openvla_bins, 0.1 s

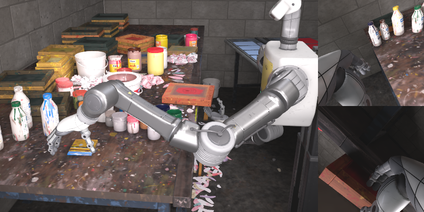R 312 -30 2150, -25 -88 -40, -94 13 31, 43, tips 14 21 134, 25 80 135, 6 81 135, -11 82 131. L -268 130 1186, 1 81 59, 100 4 -7, 104, tips 9 10 133, 25 -112 135, 7 -113 135, -11 -113 131. Camera 761, -1 -93 -37

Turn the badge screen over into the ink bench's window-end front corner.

125 129 126 124 126 131 106 128 128 128 128 128 128 128 128 128 128 128 128 128 128 128 128 128 128 255 128 128 128 128 128 128 128 128 128 128 128 128
